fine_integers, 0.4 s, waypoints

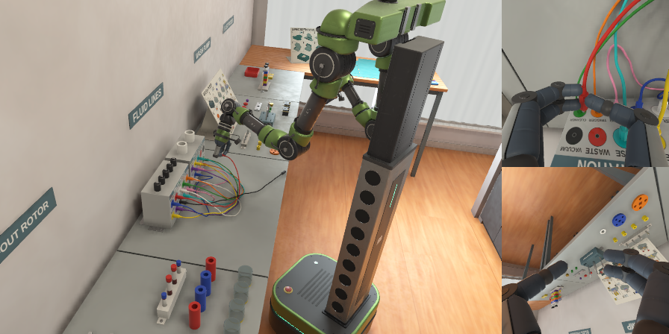R 399 -339 1087, 47 6 -88, 17 97 16, 47, tips 0 -33 130, 12 32 131, -12 31 130. L 541 262 951, 14 -9 -99, -28 95 -12, 2, tips 0 8 125, 12 -12 130, -12 -12 130. Base. Camera -547 1418 1895, 52 -67 -53, -76 -65 7
39853,-33865,108725,2754,26440,1540,4690,0,-3253,12959,1152,3154,13083,-1152,3140,13038,54130,26168,95097,-4331,29842,-1637,233,0,764,12506,1152,-1158,13014,-1152,-1200,13021,0,0,0

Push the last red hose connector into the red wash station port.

39848,-33861,108722,2755,26438,1537,4743,0,-3326,12944,1152,3164,13073,-1151,3150,13028,57097,28630,95071,-7300,29181,-1699,0,0,-1017,11186,1151,584,11886,-1151,700,11892,-6,-2,1
